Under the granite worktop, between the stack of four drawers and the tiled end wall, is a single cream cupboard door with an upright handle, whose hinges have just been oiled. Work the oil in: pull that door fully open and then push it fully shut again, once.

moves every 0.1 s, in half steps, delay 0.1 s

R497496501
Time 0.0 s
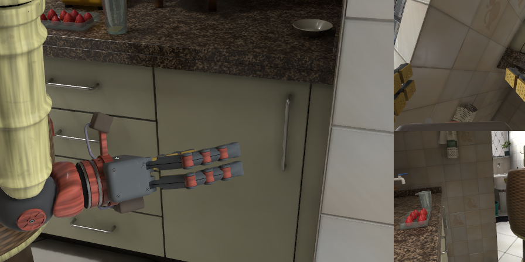C529 R506601413589507545456543579132e451492373

R497500508499498502500
R497506519498492506492
R494518544497482512500
R489528570495470518484
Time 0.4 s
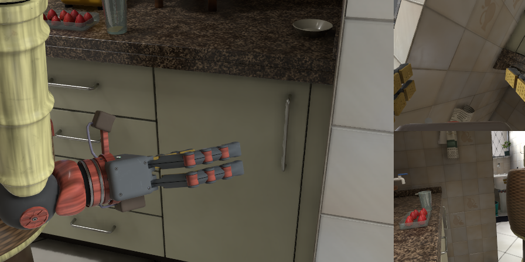C529 R505603417585512550450542575129e452491375

R482536594491458523500
R471542611488444525486
R457544616484434523500
R446542611481430521487
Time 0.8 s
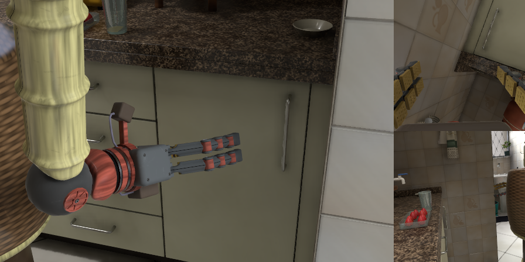C529 R501610436564527572424537553110e459488381

R440540602480426518500
R435538592478424514487
R434538579476422510500
R433538566474420506488
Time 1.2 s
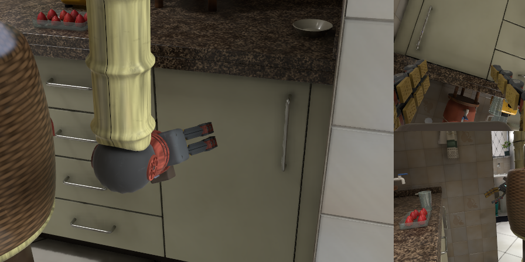C529 R489619456517543589405531502094e471485394

R439536551474420502500
R445536538477420499487
R454536525475422495500
R463536516475422490487
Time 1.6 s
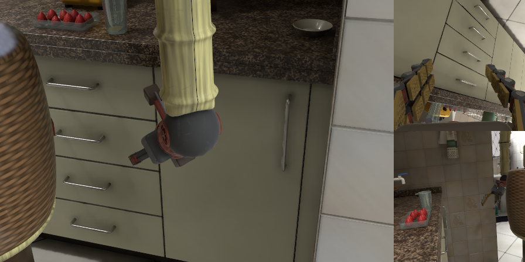C529 R476629466464560571424525440076e484484420

R477534506476422486500
R490536500478424483488
R505536496480424477500
R519536493481426470487
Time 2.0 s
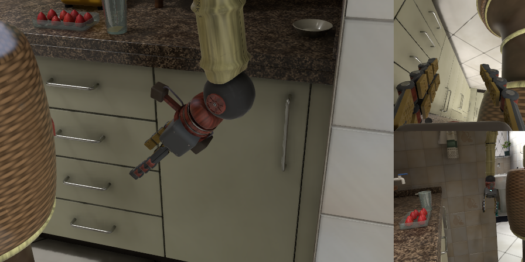C529 R473636466444573540462520410062e488484436

R536534498485428465500
R548534501487430462487
R567534512491434456500
R580534525496440449488
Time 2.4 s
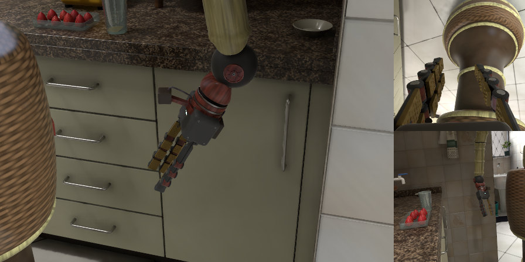C529 R482644466453588504516513402046e487482456

R589530546502452443500
R596524565509466441490
R599518579514482440500
R600510587519494440500
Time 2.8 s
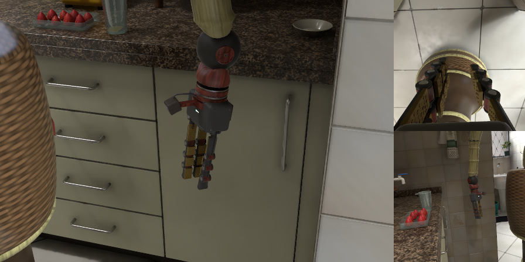C529 R501650476490599497548502412031e482481469

R595502591521502444500
R591494593523504445500
R588486598529500447500
R583480602532496449500
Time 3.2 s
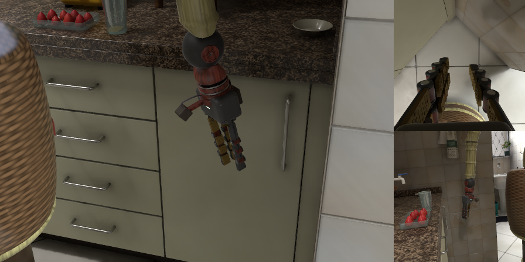C529 R521651496528595511548496412031e476483476

R571476594530494455500
R554476578526494462500
R537480556521494473500
R521486533514496483500
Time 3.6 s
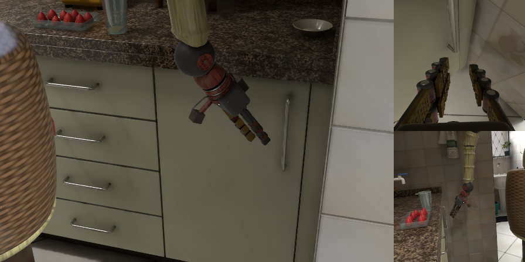C529 R534647514553579530551498414031e474490482

R512490515508498491500
hold
R501496498
R499496497501500498500
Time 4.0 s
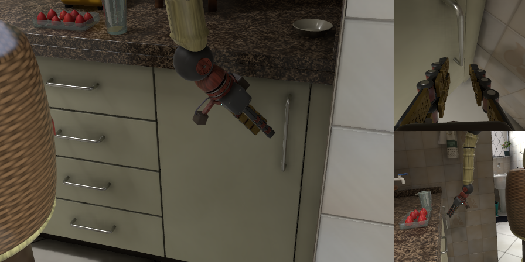C529 R536646518557575534552500415031e474493482

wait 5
R499496497
hold
hold
R501498498500500500492
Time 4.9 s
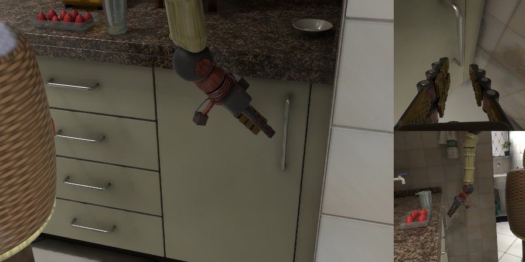C529 R536646518557574535552500415031e474493482

R509510504
R522526510500500500489
R532544517
R540552523
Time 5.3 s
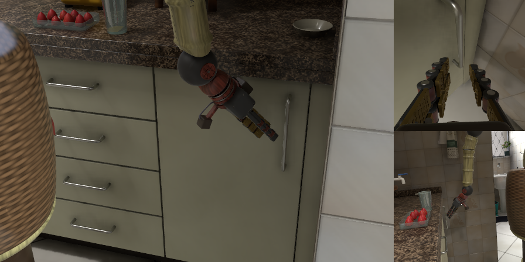C529 R539650519557574535552500415029e475496483

R540554523
R539546521
R529536515
R521524512500500500493
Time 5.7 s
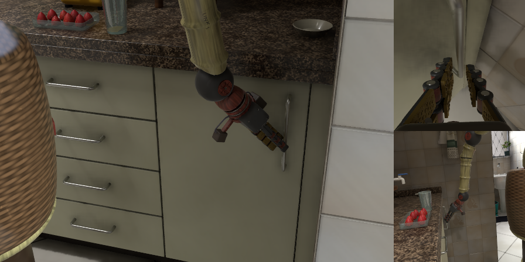C529 R548662525557575535552500415020e479511485

R513514506
R508504503
R500500500
hold
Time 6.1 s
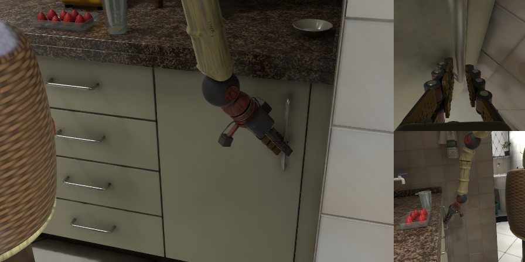C529 R550665526557575534552500415015e479514486

R500496500501500498487
hold
hold
hold
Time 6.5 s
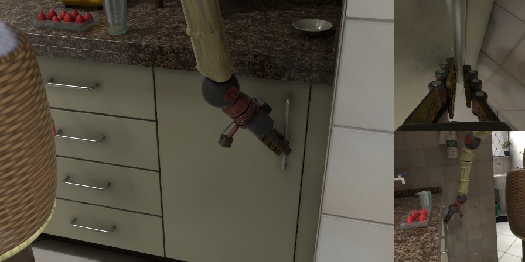C529 R550665525557574534552500414010e479514486

hold
hold
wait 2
R497496498
R496496492500502500500
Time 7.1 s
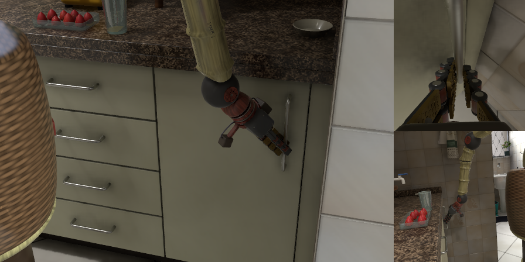C529 R550665526557574534552500414009e479514486

R491496484500506500500
R487496477500508500500
R479496464502512501500
R472496449502518501500
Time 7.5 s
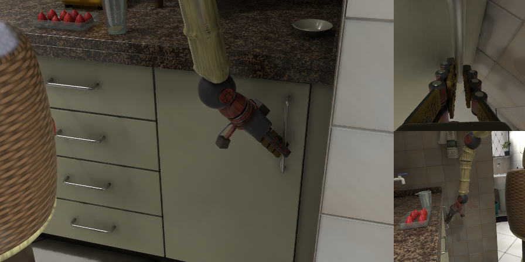C529 R549665522559574532548499412009e479514485

R457496432501526503500
R446496420501530503500
R436496416502534501500
R430496418502534501500
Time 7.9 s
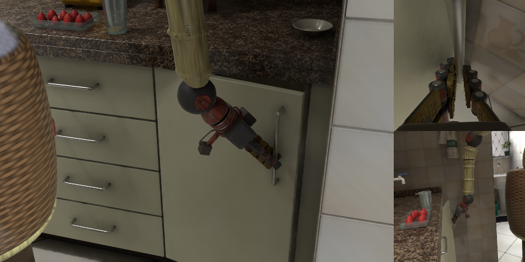C529 R539665506565574518528500404009e476511484

R426498423501534503500
R421498427501534503500
R413498432501536503500
R410498437502536501500
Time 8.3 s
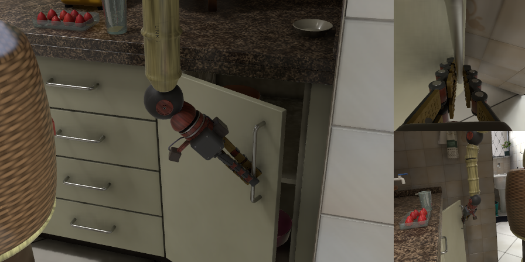C529 R525665492567574504506499400009e473509485

R407498444502536501500
R404498449502534501500
R399498456503534502500
R396498461503534502500
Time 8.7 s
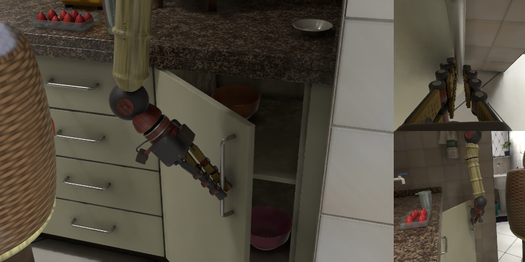C529 R507665480566574486480499402009e467509492

R395500470502534501500
R393500476502534501500
R391500482503534502500
R391500489503534502500
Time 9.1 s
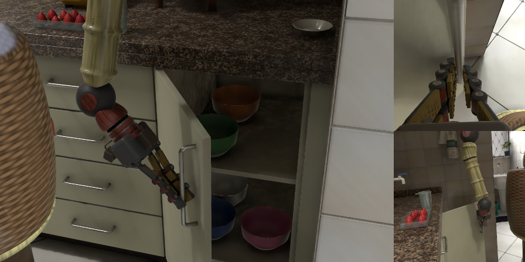C529 R485664473561573470456499410009e456510503

R391500496503536502500
R391500504504534501500
R395500509504532501500
R403500514504530501500
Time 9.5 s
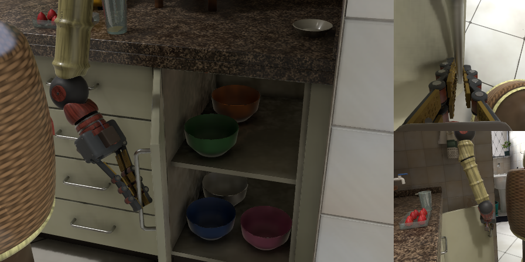C529 R463664472551573456435499424009e440511518

R419500515504526501500
R437502515504520501500
R459502511504514501500
R476502508504508501500
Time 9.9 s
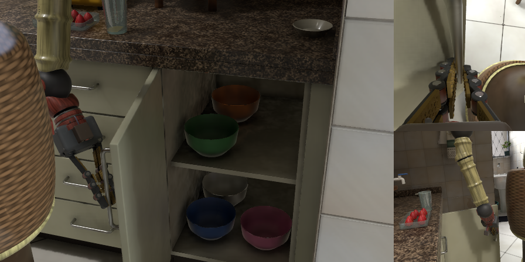C529 R448664475543573447423499436009e426511528

R488502504503504502500
hold
hold
hold
R497502501503502499500
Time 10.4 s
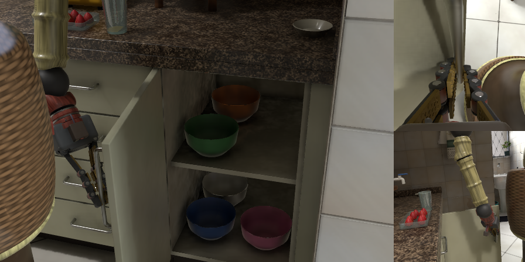C529 R446664475541574447421499438009e424511530

R493502503
R491502503503504499500
R488502504503504499500
R488502504503504499500
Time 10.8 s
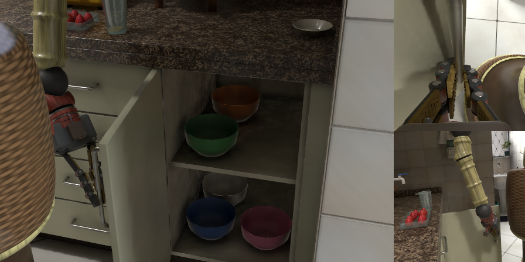C529 R444664476540574446420500440009e422510531

R488502504502504501500
R488502504502504501500
R488502504502504501500
R499498497500500500500
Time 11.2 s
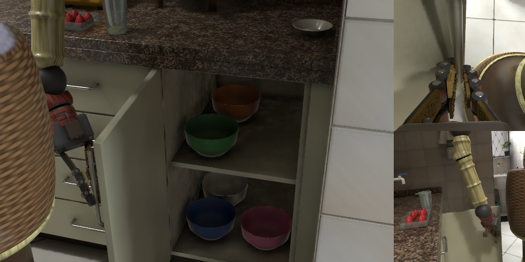C529 R442664477539574445419500442009e421511532

R500500500502500501500
hold
R498500499
hold
hold
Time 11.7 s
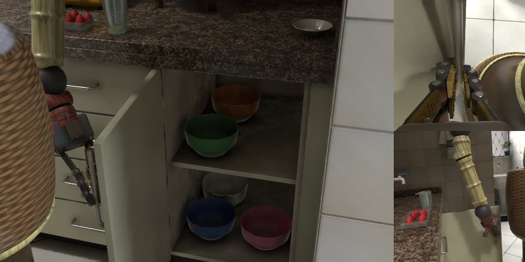C529 R442664477539574445418499442009e421511532

R509502497503498499500
R522502493503494499500
R541502489502488501500
R562502484502480501500
R584502482503472499500
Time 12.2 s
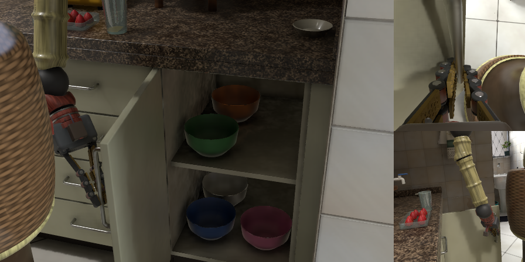C529 R448664475542574448422499437009e428511527

R602502485501468498500
R613502490501466498500
R616502497500464500500
R615502505500464500500
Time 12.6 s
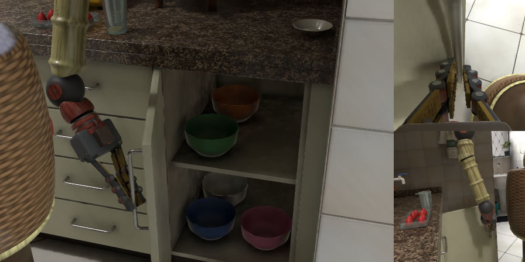C529 R466664472552574458437500422009e441511518

R613502511501464498500
R613502519501464498500
R613502526500464500500
R610502534500464500500
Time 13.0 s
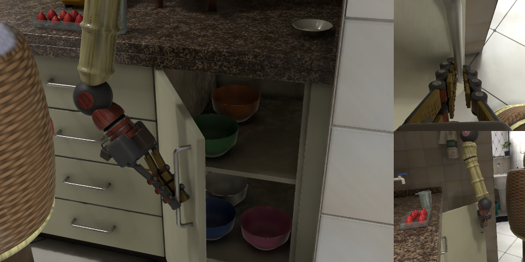C529 R491664475562574475462500407009e461510499

R606502540502462501500
R601502547502462501500
R597502553502462501500
R592504560500464500500
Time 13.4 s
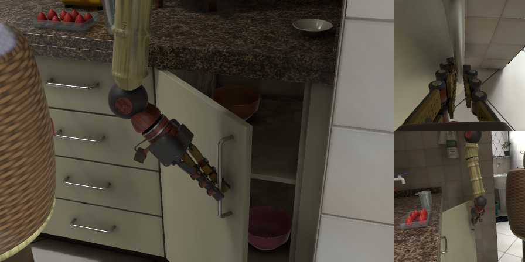C529 R511665482566575490484500401009e468509491

R587504564500464500500
R581504569502464501500
R574504572502462501500
R570504579502462501500
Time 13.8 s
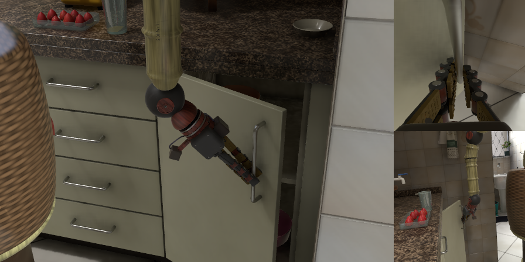C529 R530665496566575507510500401009e474509485

R563504582500464500500
R554504578500468500500
R544504571500470500500
R533504559500476500500
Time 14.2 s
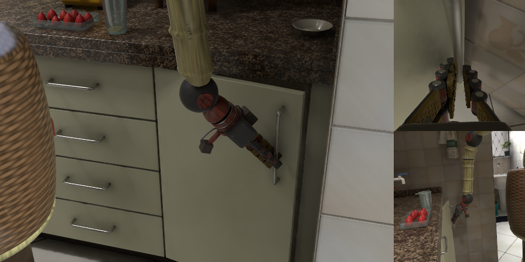C529 R544665513562575524535500406009e478512485

R523504547500480500500
R515504532500486500500
R507504519500492500500
R505504511500496500500
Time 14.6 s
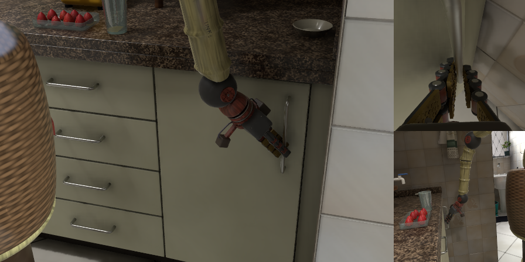C529 R550665524558575533549500413009e479514486

R502504508500496500500
R501504506
hold
R502504504
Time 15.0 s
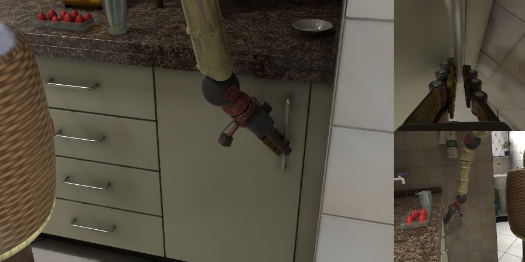C529 R550665526557575534551500414009e480514486

hold
R500498500500500500500
hold
hold
hold
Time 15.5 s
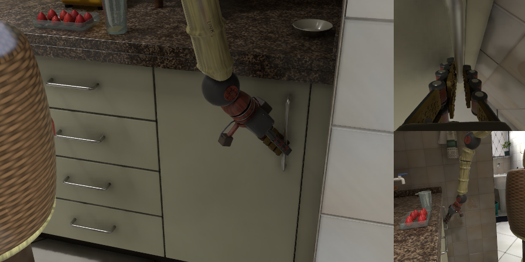C529 R550665526557575533551500414009e480514486

R498496499
hold
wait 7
R498496499500500500510
hold
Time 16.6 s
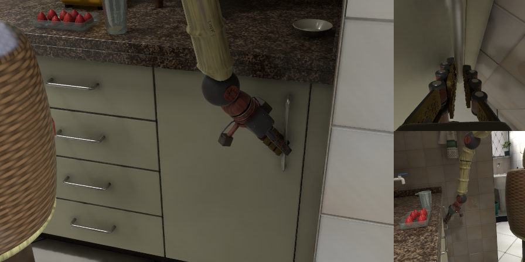C529 R550665526557575533551500414009e480514486

hold
hold
hold
hold
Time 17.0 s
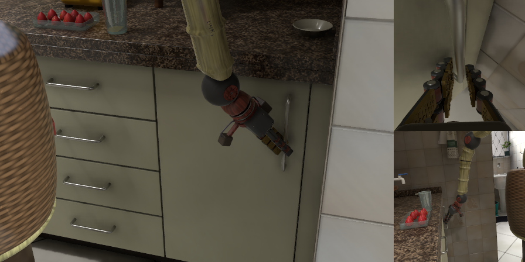C529 R550665526557575533551500414019e479514486

R497494498
R492490497502498501500
R484480492502498501510
R473464479
R459448467500500500524
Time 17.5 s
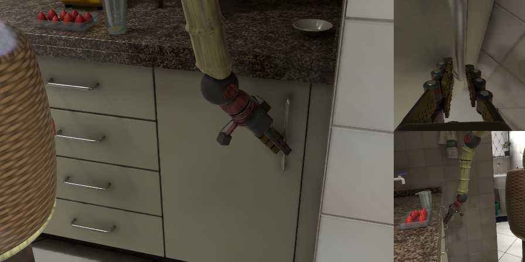C529 R548662525556575534552500414019e479509485

R450438456
R445438446500500500538
R448444438
R455454438500500500538
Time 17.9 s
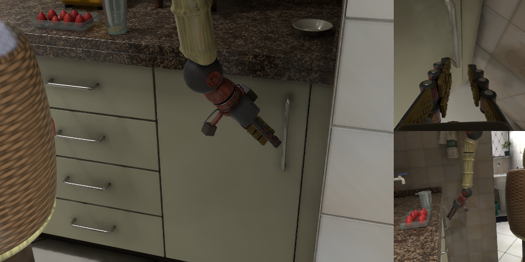C529 R539652517557575534552500414030e476498481

R462464445
R472474456500500500522
R482482473
R491490484
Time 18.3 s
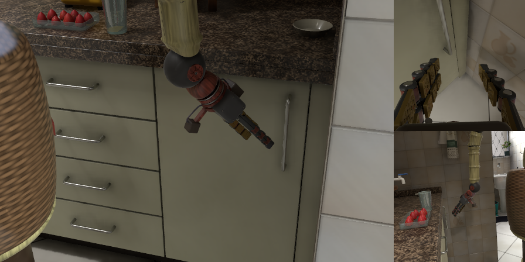C529 R531644506557575535552500414065e475489475

hold
hold
R498498499
hold
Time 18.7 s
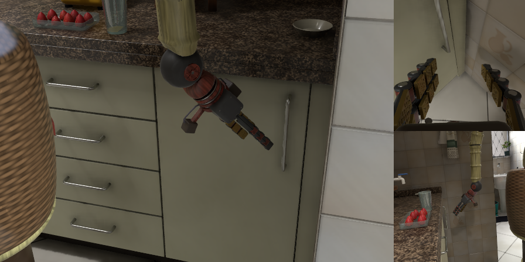C529 R530643504557575534552500414069e475488473

hold
hold
hold
hold
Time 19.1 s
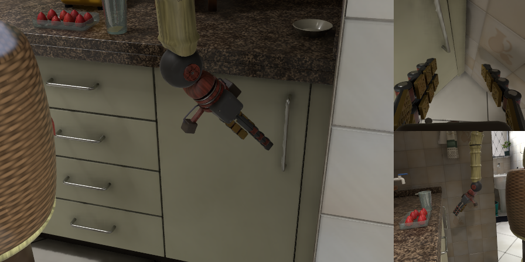C529 R530643504557575534552500414069e475488473

hold
hold
hold
hold
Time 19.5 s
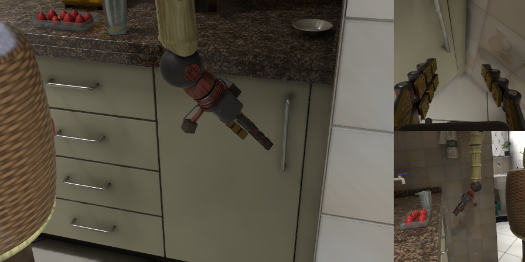C529 R530643504557575534552500414069e475488473

done
